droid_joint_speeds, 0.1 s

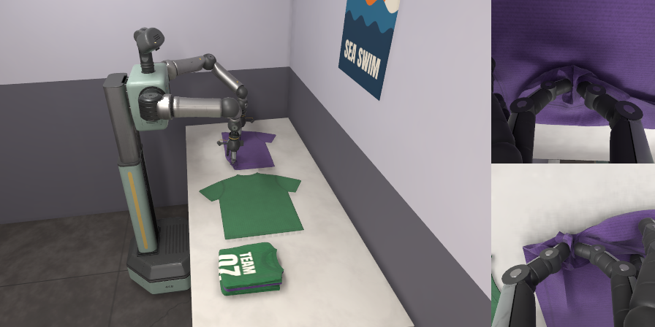R joints 88 6 -118 90 -62 2 84, 456 -2 826, -7 0 -100, 0 100 0, 2, tips 0 -12 143, 23 78 145, 0 8 144, -23 77 145. L joints 93 36 -126 85 -61 11 -131, 525 285 828, -14 0 -99, 0 -100 0, 2, tips 0 12 144, 23 -88 140, 0 -8 145, -23 -91 139. Torso joints 783. Base. Camera 278 -1762 1939, 12 83 -54, 99 -15 -1

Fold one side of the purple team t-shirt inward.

[-0.01, 0.02, -0.01, 0.03, 0.01, -0.02, 0.00, 1.00, 0.000, 0.000, 0.000, 0.000, 0.000, 0.000, 0.000, 0.000, 0.000, 0.000, 0.000, 0.000, 0.00, 0.00, 0.00, 0.00, 0.00, 0.00, 0.00, 1.00, 0.000, 0.000, 0.000, 0.000, -0.019, -0.003, 0.000, 0.000, 0.000, 0.000, -0.013, -0.010, 0.000, 0.000, 0.000, 0.00]
